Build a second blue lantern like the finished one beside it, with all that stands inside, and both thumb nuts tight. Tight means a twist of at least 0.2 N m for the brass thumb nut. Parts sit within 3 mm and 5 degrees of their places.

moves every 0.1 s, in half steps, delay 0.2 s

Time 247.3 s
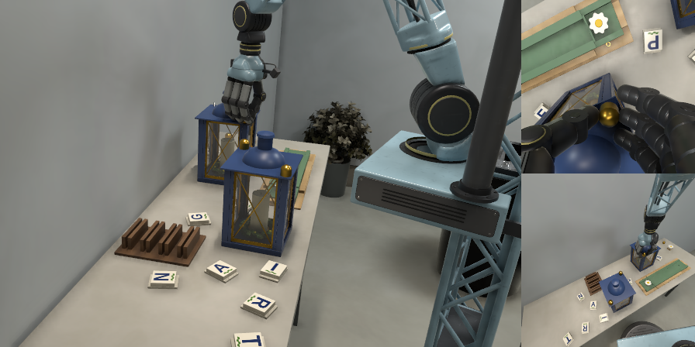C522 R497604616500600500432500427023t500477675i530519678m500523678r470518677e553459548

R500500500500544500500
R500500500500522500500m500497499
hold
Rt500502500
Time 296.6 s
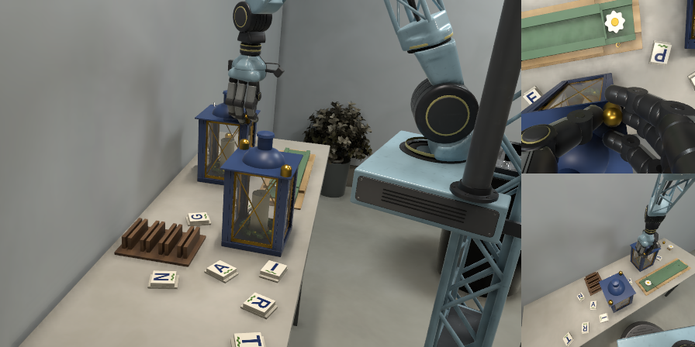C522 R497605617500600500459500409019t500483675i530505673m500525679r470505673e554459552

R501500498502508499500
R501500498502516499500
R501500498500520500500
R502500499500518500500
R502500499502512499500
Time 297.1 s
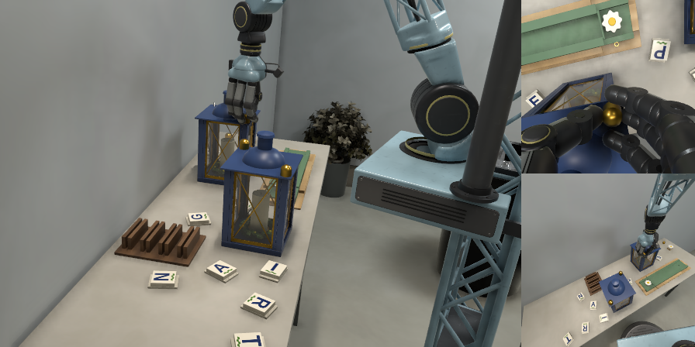C522 R497605616500600500453500412019t500483675i530505673m500525679r470505673e554459551

hold
Rm500472490r500499500
hold
hold
hold
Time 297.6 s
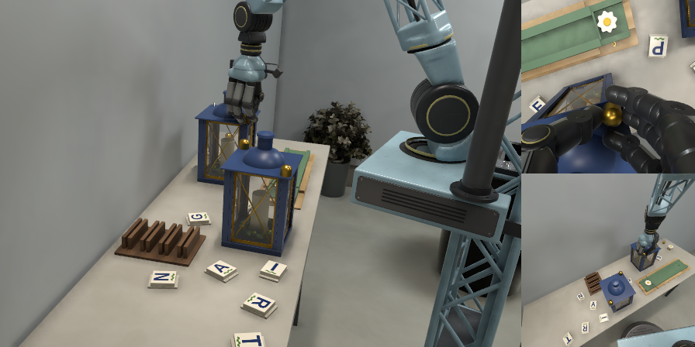C522 R497605616500600500447500415020t500483675i530505673m500526679r470504673e554459551

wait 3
R500500500500508500500
R502502499500516500500
R500502500502518499500
R500500500502518499500
R498502501502512499500
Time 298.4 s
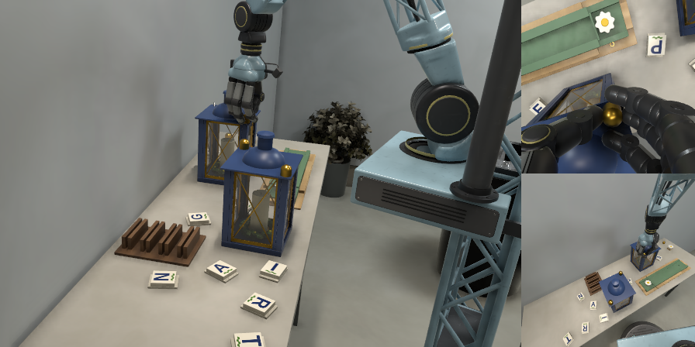C522 R497605616500600499444499417020t500483675i530505673m500526680r470504673e554459551

hold
hold
Rt500519492m500471489
hold
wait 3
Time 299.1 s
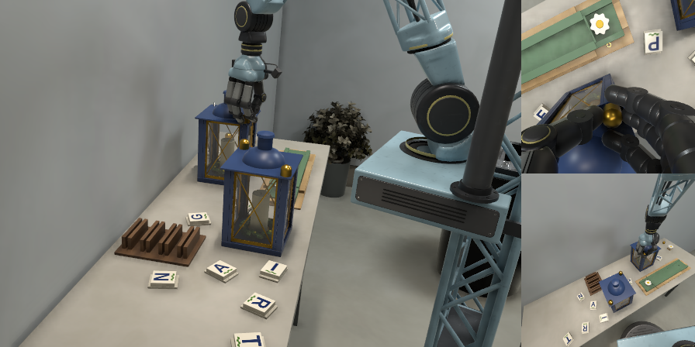C522 R498605616500600499438499421020t500483675i530505673m500526680r470504673e554459550

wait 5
Rt500516494i500501501m500474490r500501501
Rt500514495i500502501m500475491r500502501
R498500501t500509497i500501500m500484495
Rt500502499i500499499m500497499r500500499
Rt500500499i500499499m500501500r500499499
R496502499
R498502499502502499500t500500499i500501500r500501500
R498500499t500499500i500502500m500501500
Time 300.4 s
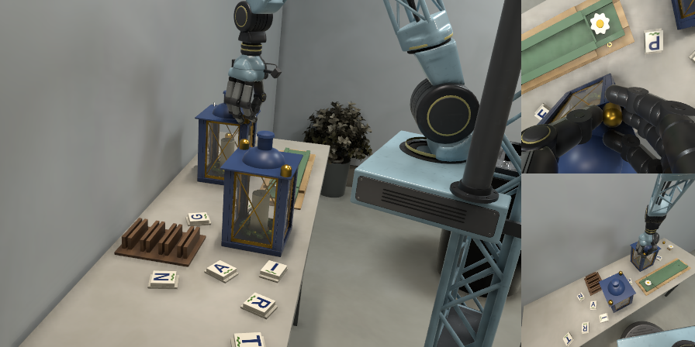C522 R498605616500600499438499422022t500482675i530505673m500527680r470505673e554459550

Rt500498500i500503501m500503500r500503501
R499500498i500503500m500502500r500503500
Rm500501500
Ri500501500m500499500r500501500
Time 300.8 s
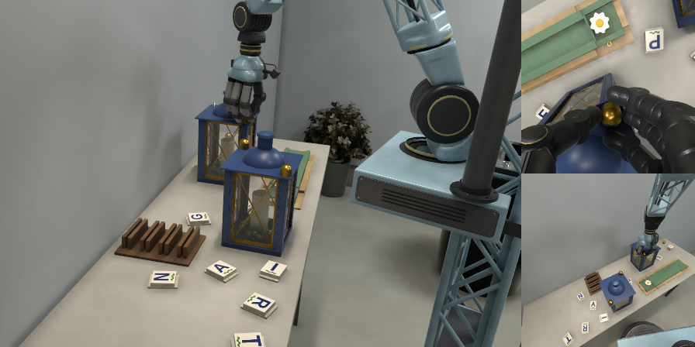C522 R497605616500600500437500422025t500480675i530507673m500528680r470505673e553459549

Rt500498499i500502500m500500499r500502500
Rm500499500
R498500499t500497500i500503501r500503501
Rt500497501i500510503m500498500r500511503
Rt500497501i500512504m500497499r500513504
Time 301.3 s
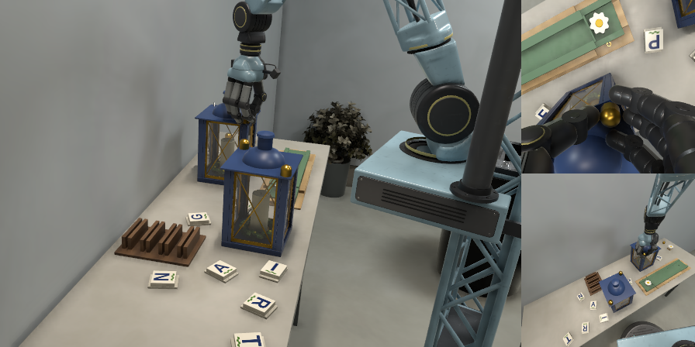C522 R497605616500600500437500422028t500477675i530509673m500529680r470508673e553459549

Ri500511504r500512504
Rt500497501i500509502m500499499r500509502
Rt500493501i500509501m500503499r500509501
Rt500488500i500510500m500507499r500510500
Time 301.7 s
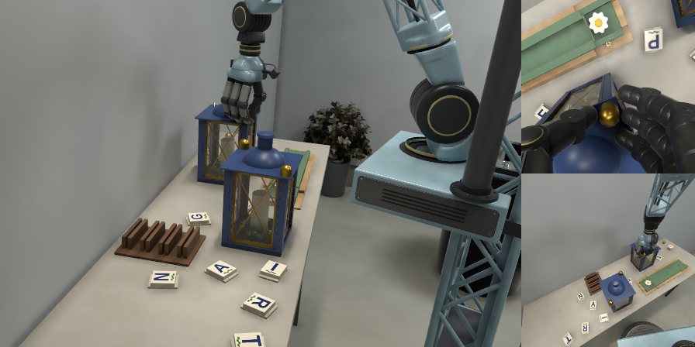C522 R497605616500600500437500422028t500475675i530521677m500526679r470521677e553459549

Rt500487500i500508500
Rt500489500m500504500r500505500
Rt500497500
hold
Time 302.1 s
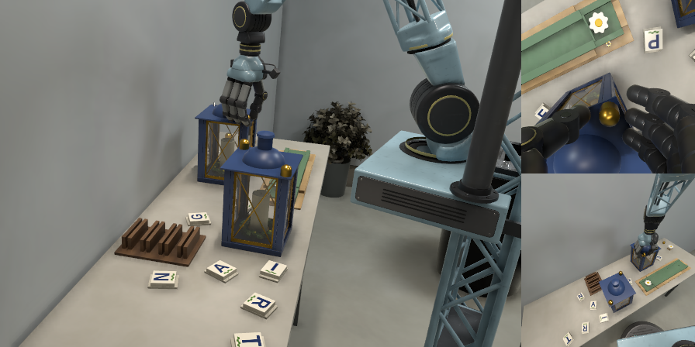C522 R497605616500600500437500422044t500464676i530531678m500532678r470531677e553459549

Rt500502500i500499500m500499500r500499500
Rt500507499i500496500m500496499r500497500
Rt500512497i500494499m500493498r500494499
Rt500512497
Rt500498501i500503501m500503501r500503501
R500496500t500494502i500505501r500505501
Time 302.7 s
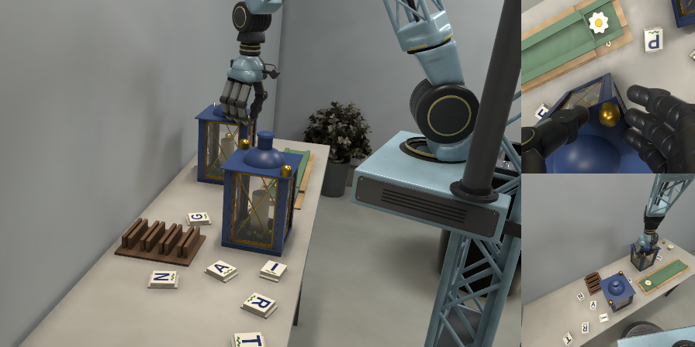C522 R497605616500600500437500422039t500467675i530529678m500529677r470530677e553459549

R500488500
R500480500
R502476499m500501500
R502472499e511492488
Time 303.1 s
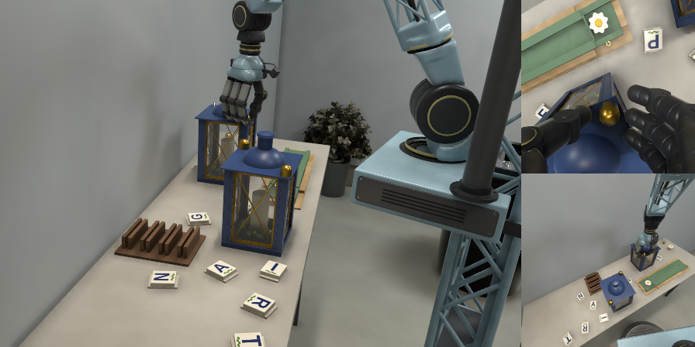C522 R497604616500600500437500422042t500467675i530531678m500531678r470532678e554459549

R500468500
R498456501
R501444502
R500430506
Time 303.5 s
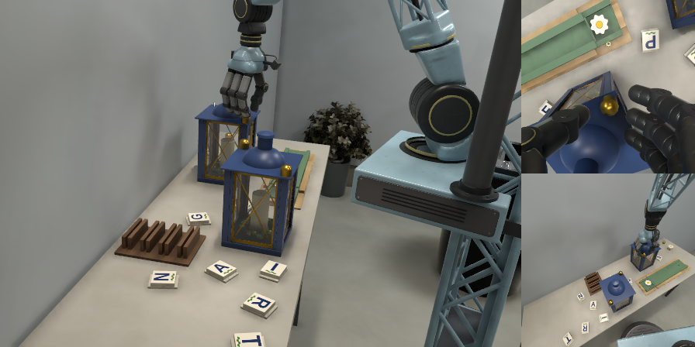C522 R497598616500600500437500422044t500466676i530532678m500532678r470532678e557457547

R498424515
R495440541500494500500
R493464569500484500500t500501500
R490484586499480498500r500499500
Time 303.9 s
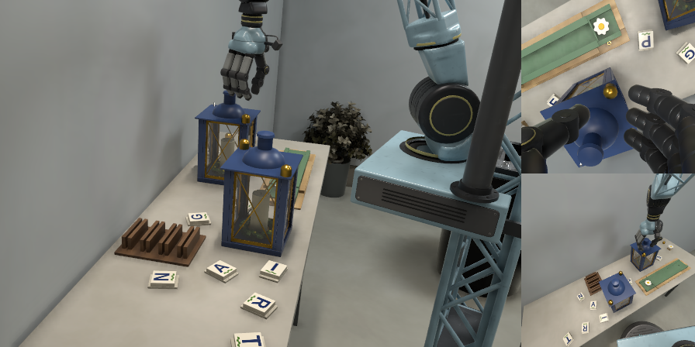C522 R497583617500600500437500422044t500466676i530532678m500532678r470532678e565453546

R491496590499482498500e451526539
R493500590500482500500
R491500590500482500500i500499500m500499500
R491500590500482500500
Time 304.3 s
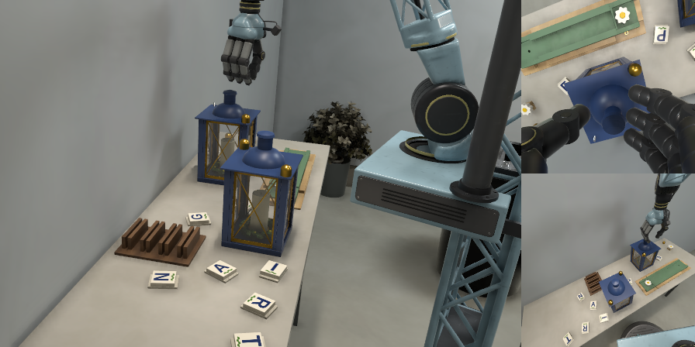C522 R495578634501600500447500415043t500466676i530532678m500532678r470532678e559457553

R489502591501482502500
R490500588502482501500
R492498588502482501500i500499500m500499500e470534553
R492502588501482502500t500502500m500498500r500499500
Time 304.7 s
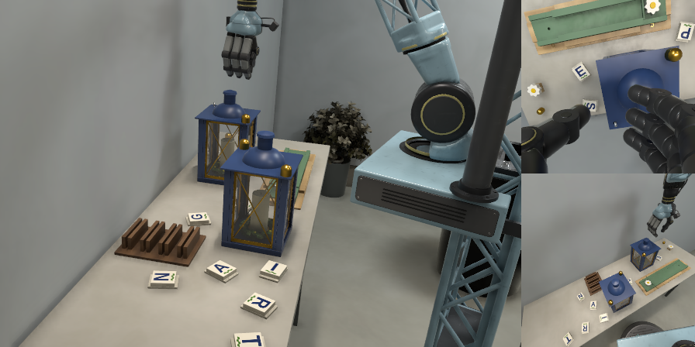C522 R492578653501600499460499409042t500466676i530532678m500532678r470532678e550464564

R490510588501482502500t500501500m500499500
R490518588502482501500
R492524586502482501500
R490534580501488502500
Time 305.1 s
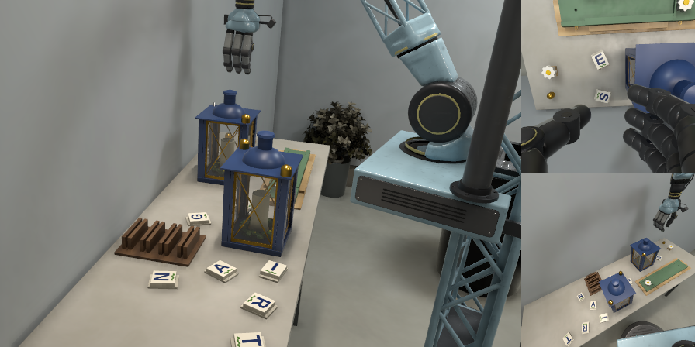C522 R490579672500600499473499404040t500467676i530531678m500530678r470531678e544472577

R492544579500494500500e472558562
R493552575
R491556569502498501500
R492560565502498501500
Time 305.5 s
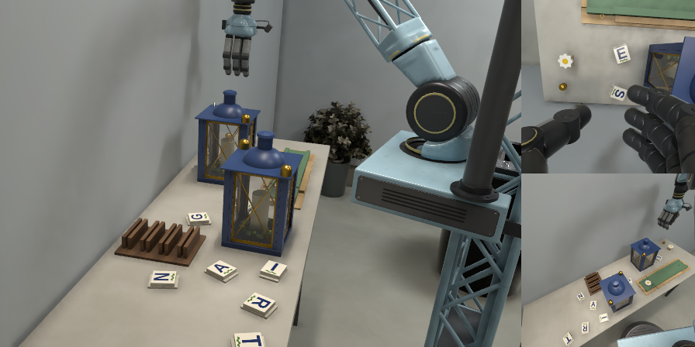C522 R488586690501600499482499402040t500467676i530531678m500530678r470531678e539484592

R493564562502496501500
R491566561
R491566561502498501500
R493564560502498501500e490576551
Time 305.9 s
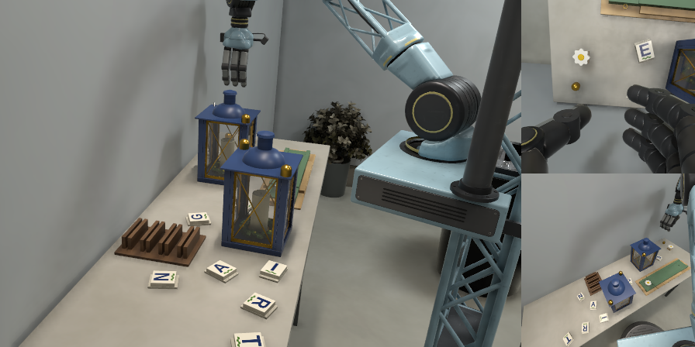C522 R486599705501600499484499401040t500467676i530531678m500530678r470531678e535497605

R493566560501498502500
R492566557501498502500
R495566556502498501500
R494562543502498501500
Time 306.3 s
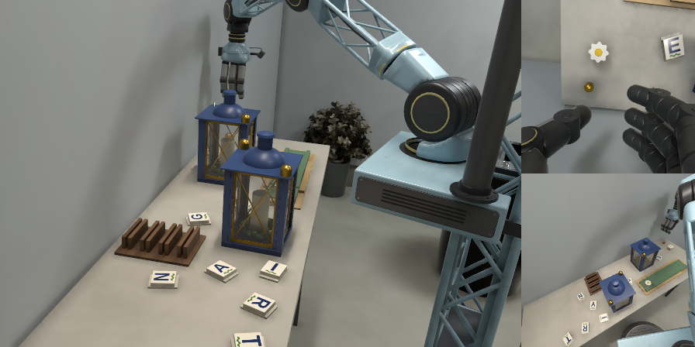C522 R484613718501600499486499401040t500467676i530531678m500530678r470531678e533515617

R492558529
R494554521
R496554514
R496554507
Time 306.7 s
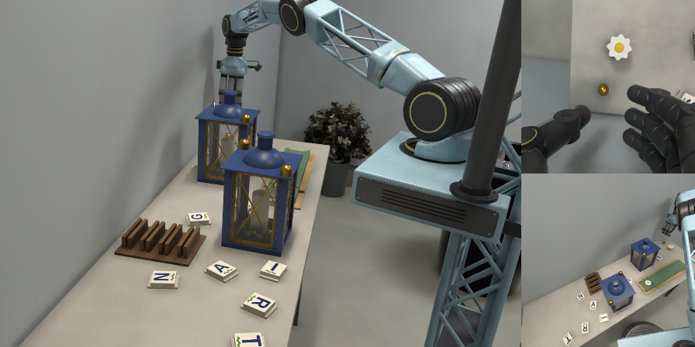C522 R483626727501600499487499401040t500467676i530531678m500530678r470531678e533531627

R495554504
R494552502
R496548501e490530503
R499534502
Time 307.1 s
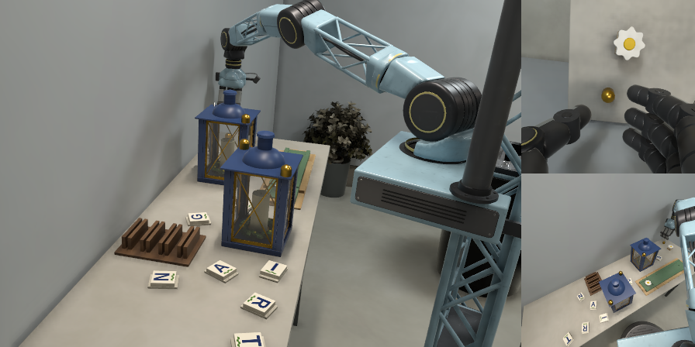C522 R482638729500600500487500401040t500467676i530531678m500530678r470531678e533540630

R496520501
R498510501
hold
hold
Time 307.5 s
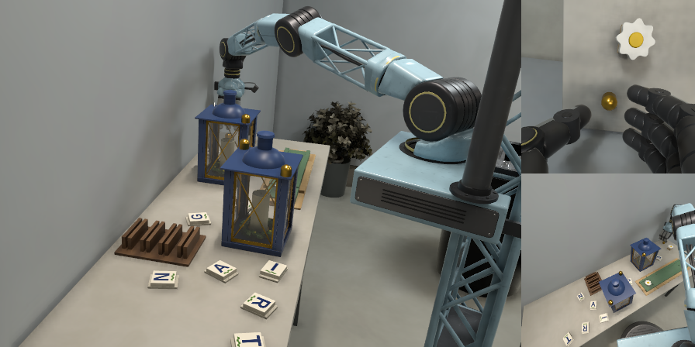C522 R481646730500600500487500401040t500467676i530531678m500530678r470531678e532545631

hold
R500500500
R500504500t500501500i500499500m500499500r500499500
R499508498t500502500m500498500
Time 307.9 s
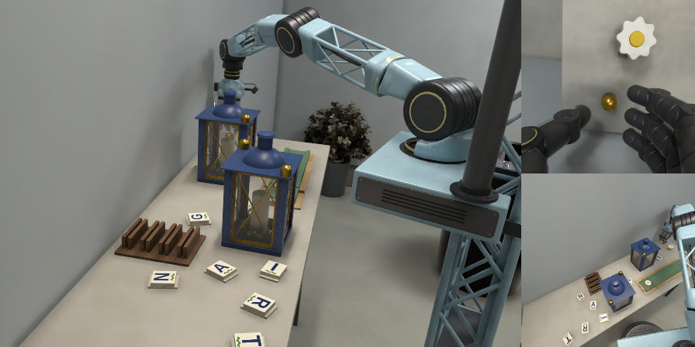C522 R481646730500600500487500401040t500467676i530531678m500530678r470531678e532545631

R498514499t500501500
R498518499t500502500i500499500
R498520501t500505498i500496499m500497499r500497499
R498518501t500499500i500499500m500499500r500501500
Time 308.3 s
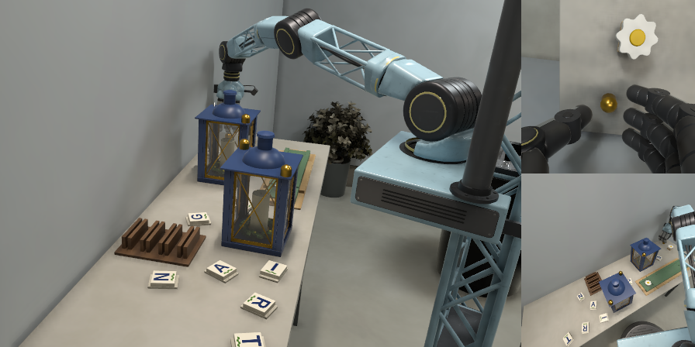C522 R480649729500600500487500401037t500468676i530530678m500529678r470530678e532546631

R498516499t500503500i500498500m500497500r500498500
R499512498t500499501i500500501m500501500r500500501
R499512498t500501500i500499500m500499500
R500512500t500499500i500501500m500501500r500499500
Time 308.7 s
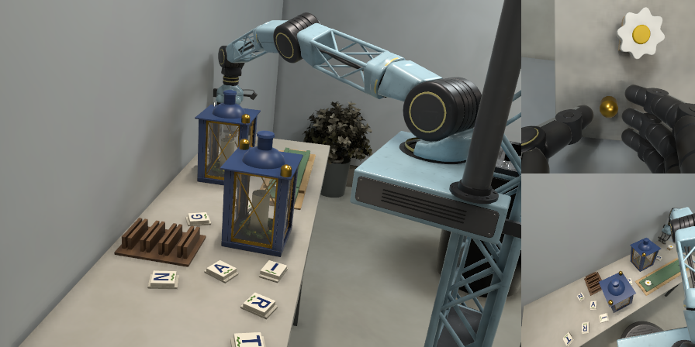C522 R480652729500600500487500401033t500470675i530528678m500527678r470529678e532549632

R500512500t500500501i500499500
R500512500
R500512500
R500510500
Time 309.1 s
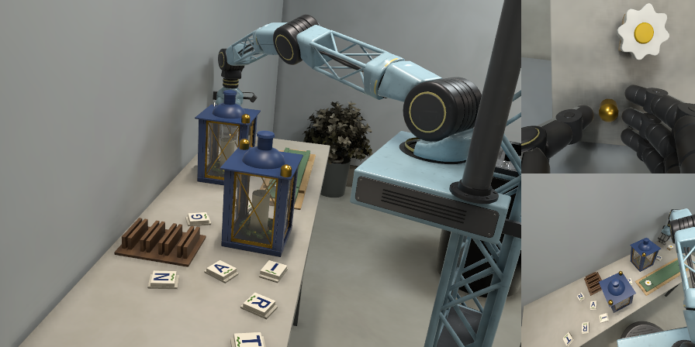C522 R480655729500600500487500401034t500470676i530528678m500527678r470528678e531551632

R500506500
hold
Ri500501500
hold
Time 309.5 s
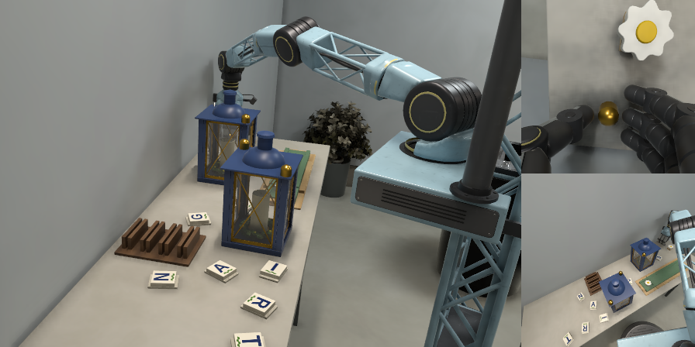C522 R480657729500600500487500401034t500470676i530527678m500527678r470528678e531552632

hold
Rt500505500i500496500m500497500r500497500
Rt500506500i500495500m500495500r500495500
Rt500506500i500495500
Rt500505500i500495500m500495500r500495500
Ri500496500m500496500r500495500
Rt500505498i500498499m500499499r500499499
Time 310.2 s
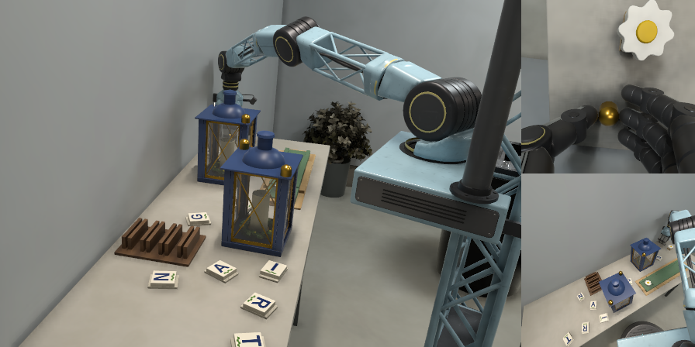C522 R480657729500600500487500401025t500476676i530523678m500523678r470524678e531552632

Rt500511495i500496498m500495498r500497498
Rt500515494i500494498m500493498r500496498
Rt500511496i500496499m500492498
Rt500510497i500496499m500489497r500496500
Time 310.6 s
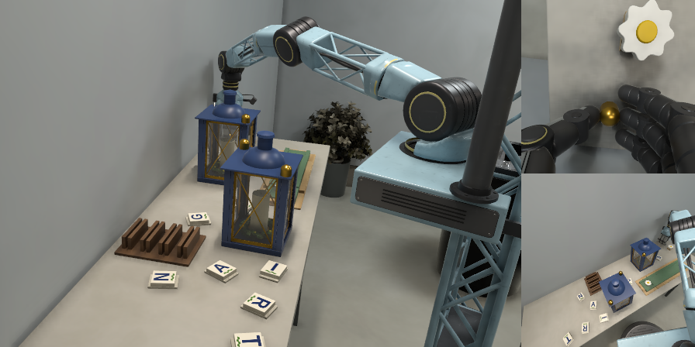C522 R480657729500600500487500401021t500479675i530519677m500524678r470520677e531552632

Rt500507498r500498500
Rm500487496
Rt500505498i500500501m500490497
Rt500503500i500502501m500491498r500502501
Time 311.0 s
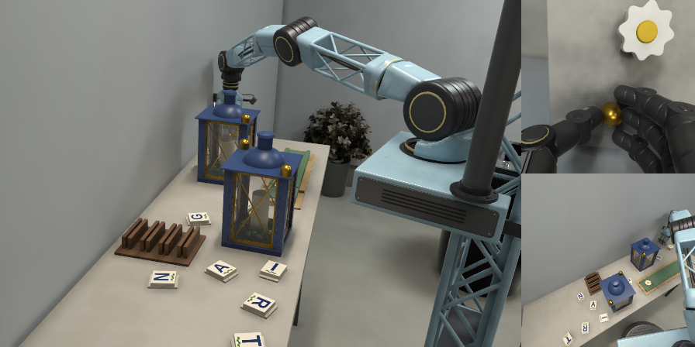C522 R480657729500600500487500401020t500482674i530515676m500525679r470516676e531552632

R500498500t500502500m500492498
R500494500t500502500i500502500
R502492499t500502499i500502500m500493498r500502500
R502488499t500501500i500502501m500494499r500502501
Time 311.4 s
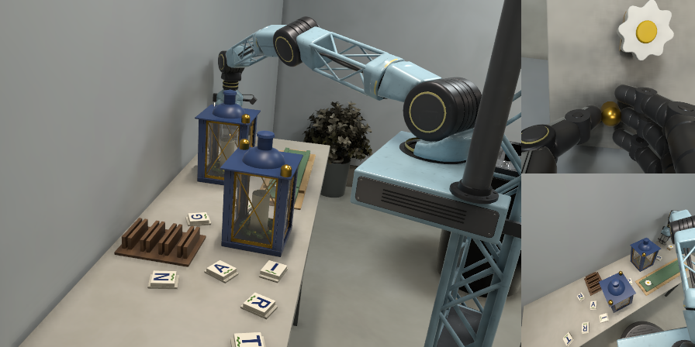C522 R480657729500600500487500401021t500480676i530516677m500524679r470518677e531552632

R500486500i500502501r500503501
R500484500
R500484500i500501500m500495498
R502482499t500501499i500501500m500496498
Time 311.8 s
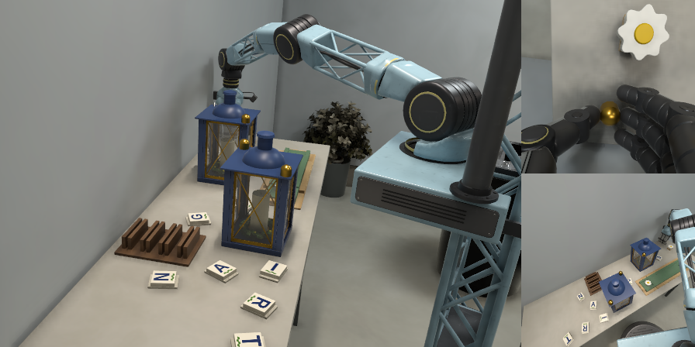C522 R480654729500600500487500401022t500479676i530518678m500524679r470520678e532550632

R502482499m500497499
R502484499i500501500r500501500
R502488499t500503499m500496499r500500499
R502492499t500505498i500499499m500494498r500499499
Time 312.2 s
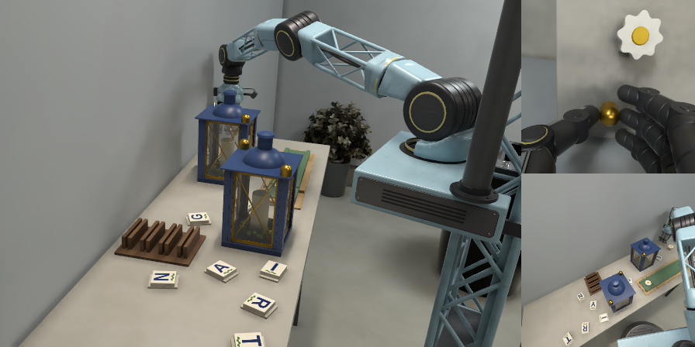C522 R480651730500600500487500401022t500478676i530519678m500523678r470521678e532548631

R499494498t500506498i500498499m500493498r500498499
R499496498t500507498r500498500
Rt500508498i500498500m500492498r500497500
Ri500498500
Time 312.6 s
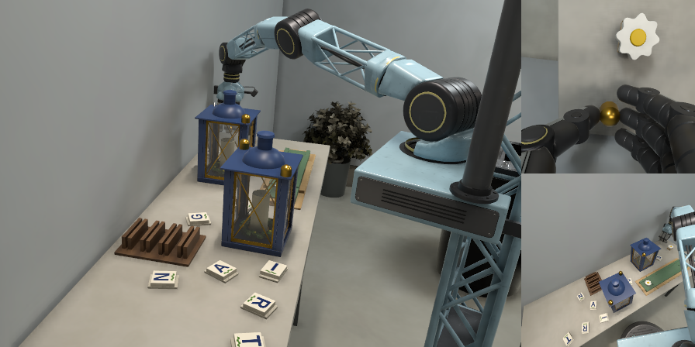C522 R480649729500600500487500401021t500479675i530518677m500523678r470520677e532546631

Rt500506498m500491497
R500498500t500504499m500493498
R500496500t500502499i500501500m500494498r500502500
R501492498t500501500i500502501
R501484496t500501500m500495499r500503501
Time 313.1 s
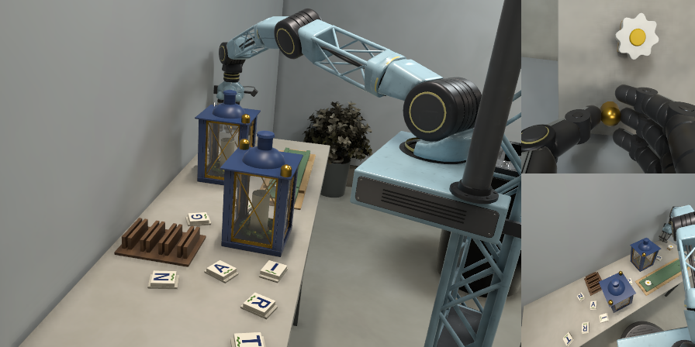C522 R480649729500600500487500401021t500480675i530516677m500524679r470517677e532546631

R500472494500502500500i500502501
R501460489500504500500
R502450487500506500500t500502499m500496499
R502438485500508500500i500501500r500501500e493452477
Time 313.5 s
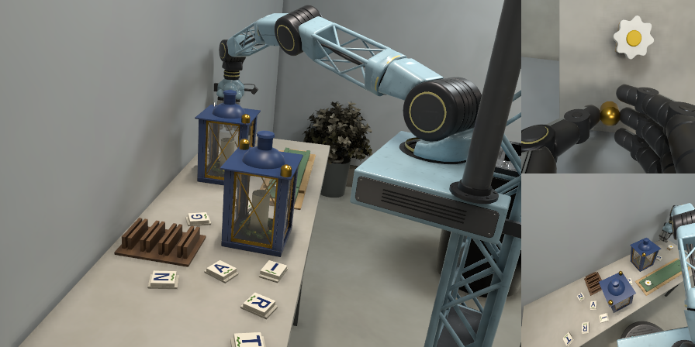C522 R480646729500600500487500401022t500479676i530518678m500524679r470520678e532543630

R503432482499508498500t500501499
R503428480499508498500m500497499
R503426480500508500500m500496499
R502426479498508501500t500504499i500499500m500495498r500499500
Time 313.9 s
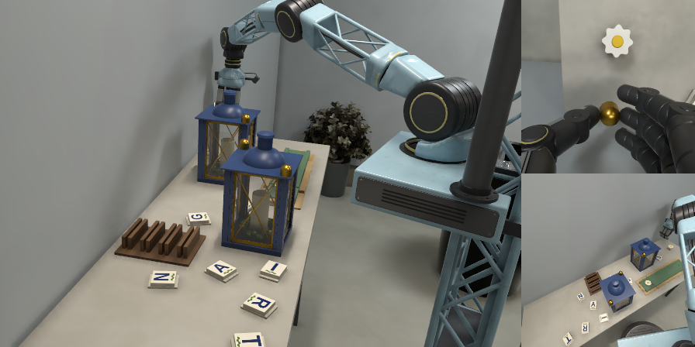C522 R481633725500600500481500402022t500478676i530519678m500524679r470521678e531532626

R500428473498508499500t500505499m500494498
R501432466498510499500t500506498i500498499m500494498r500498499
R499434461498514501500e495442460
R497438455498520501500t500504499m500495499r500499500
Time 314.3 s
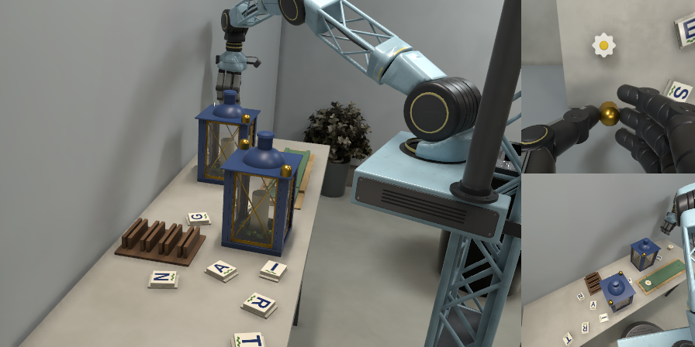C522 R481618721500600500475500403022t500478676i530519678m500523679r470521678e532520620

R496446449496526501500t500503499i500501500
R496452443494528502500i500501500m500494498
R493454440494526502500m500494498
R490458436496526501500m500495498
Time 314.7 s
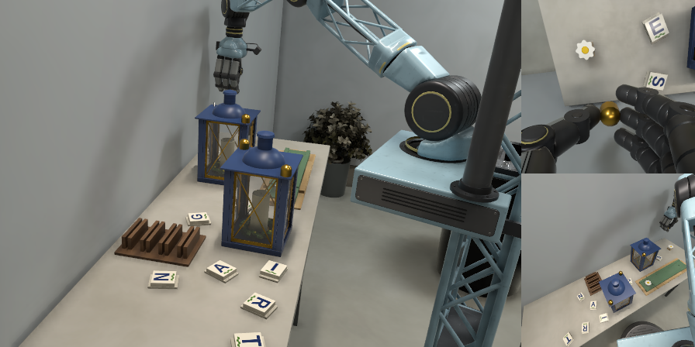C522 R481605711499600499462499408021t500479676i530517677m500524679r470519677e531507611

R490462436496526501500r500501500
R492464436496526501500t500502500e497460449
R491470434494524502500m500494498
R486478429496520499500t500503499m500493498
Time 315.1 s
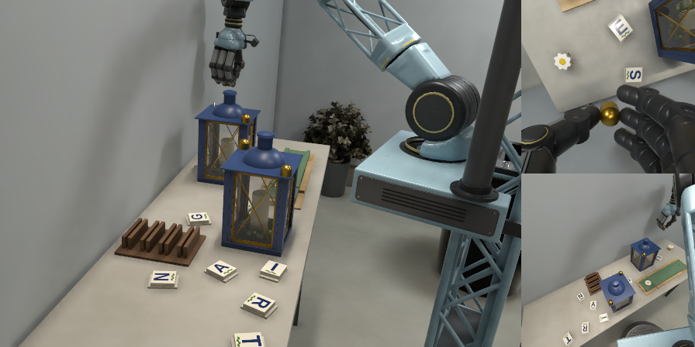C522 R479596698496600497444495417021t500479676i530518677m500524679r470519678e532496600

R485484427498514499500
R484494425498510499500m500495499
R484500423500508500500e496468445
R483502426500508500500
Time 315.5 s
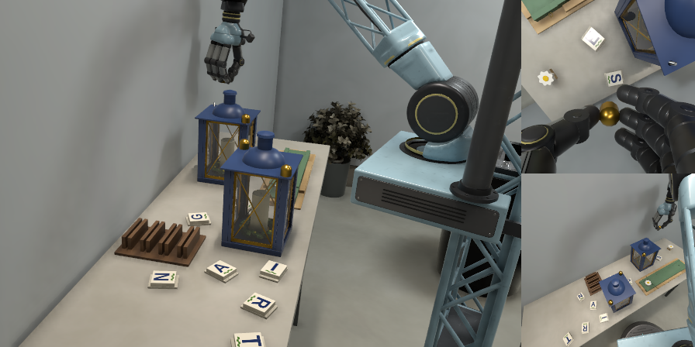C522 R477591683495600495432493427021t500478676i530518677m500523678r470520678e532487588

R483500428500508500500
R486500437499508498500
R489502447498506499500
R490502457498504501500e498490471
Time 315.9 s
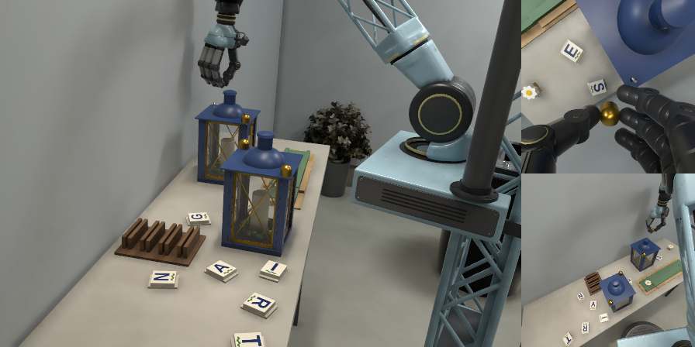C522 R473591667495600496428493431022t500479676i530518677m500523679r470520678e532480577

R495502468500504500500
R496504478
R499508490
R499506498
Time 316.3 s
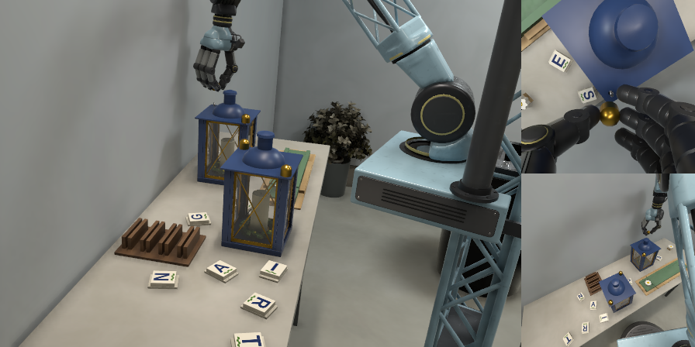C522 R471592657495600496425493434022t500479676i530518677m500523679r470520678e532478570

hold
R500500500
hold
hold
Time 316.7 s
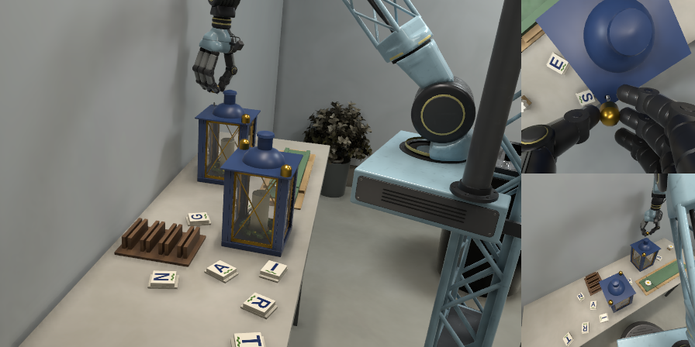C522 R471593656495600496425493435022t500479676i530518677m500523679r470520678e532478569

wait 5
R500500500
R500504500
R500508500
R500510500499500498500
R500514500
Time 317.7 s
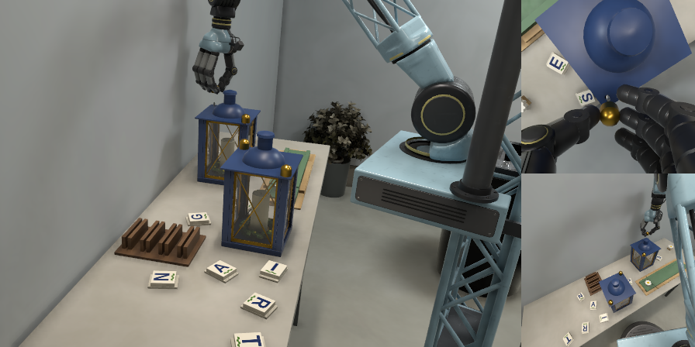C522 R471593656495600496425493435022t500479676i530518677m500523679r470520678e532478569

R499518498499500498500
R499518498
R500516500
R500514500
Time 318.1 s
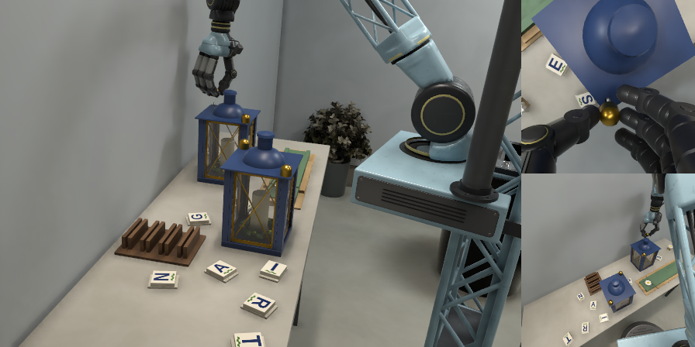C522 R471597655496600495425494435022t500479676i530518677m500523679r470520678e531479570

R500514500
R500510500
R500508500
hold
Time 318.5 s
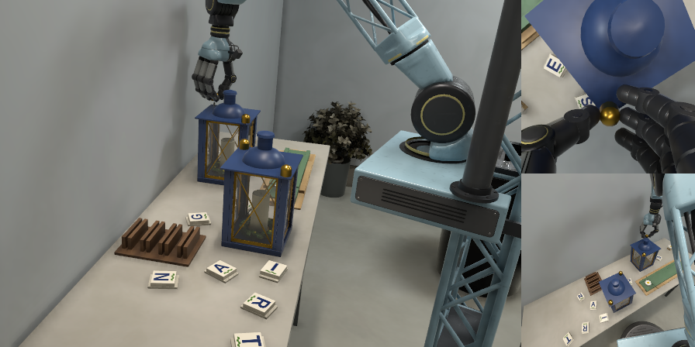C522 R471600655496600495425494435022t500479676i530518677m500523679r470520678e530480571

R502504499
R500504500
hold
R500502500
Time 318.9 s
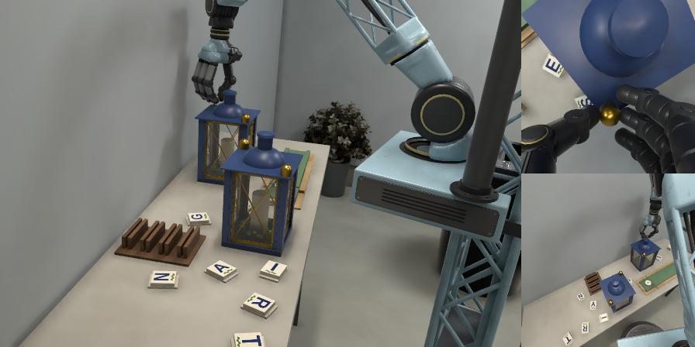C522 R471601655496600495425494435022t500479676i530518677m500523679r470520678e529481571

R502502499
R502504499
hold
hold
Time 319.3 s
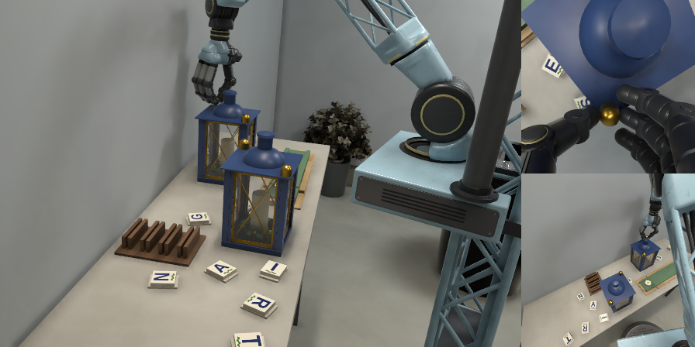C522 R471602655496600495425494435022t500479676i530518677m500523679r470520678e529481571

hold
hold
R500500500
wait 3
R500502500
R500504500
R500504500
R500504500
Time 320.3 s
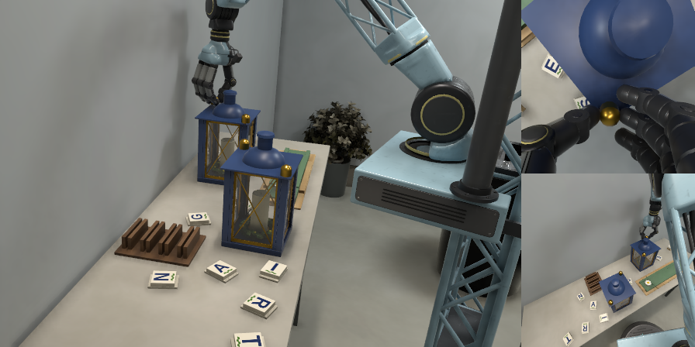C522 R471603655496600495425494435022t500479676i530518677m500523679r470520678e529481571

hold
R500502500
R500504500
R502504499
Rm500494498r500499500
